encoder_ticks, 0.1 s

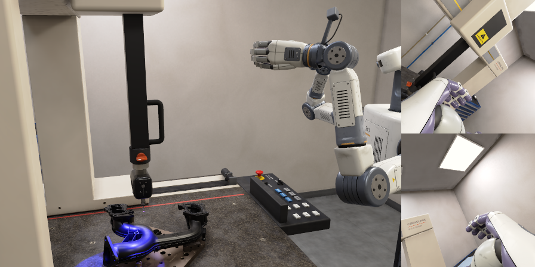R joints 69 77 -2 136 41 -86 104, 410 -371 651, 97 23 -11, 25 -79 56, 69, tips 15 7 125, 21 89 126, 4 91 125, -12 90 122, -28 92 108. L joints 84 30 -13 98 -112 74 -84, 558 149 686, 22 -98 -1, -98 -22 -5, 57, tips 15 -10 124, 21 -82 125, 4 -83 125, -12 -84 122, -27 -84 109. Torso joints 725. Base. Camera 793 1193 718, -4 -96 -26, -100 4 -1
2833,2923,2022,3598,2518,1075,3228,69,15,7,125,21,89,126,4,91,125,-12,90,122,-28,92,108,2999,2394,1896,3167,773,2894,1090,57,15,-10,124,21,-82,125,4,-83,125,-12,-84,122,-27,-84,109,725,0,0,2048

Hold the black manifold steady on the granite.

2881,2866,1893,3634,2455,1047,3177,67,15,7,124,21,87,125,4,87,125,-12,88,122,-27,91,109,2996,2402,1866,3163,725,2899,1109,44,16,-26,122,21,-74,124,4,-79,124,-12,-78,122,-27,-80,109,725,0,0,2048
